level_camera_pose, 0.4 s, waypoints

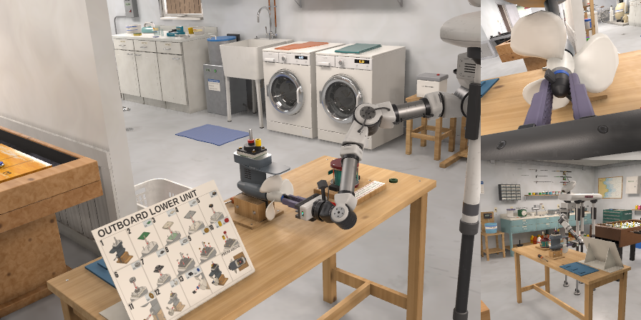R 110 747 1686, -70 0 71, 71 -3 70, 22. Base. Camera 858, -2 33 94, 100 7 0
R527687671430500571571497570022 B500500500

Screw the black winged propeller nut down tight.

R527687672430500571571498570045
